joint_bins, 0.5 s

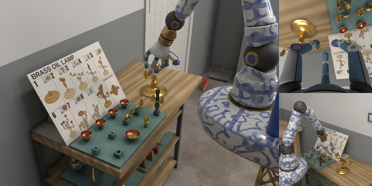R joints 19 17 22 132 -34 11 -18, 488 8 190, 39 1 -92, 58 78 25, 37, tips 0 -26 147, 23 13 147, -23 13 146. Torso joints 541. Base. Camera -131 945 712, 51 -70 -49, -80 -59 1

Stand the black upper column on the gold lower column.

112 117 119 140 159 127 180 67 128 128 128 128 128 128 128 128 128 128 128 128 128
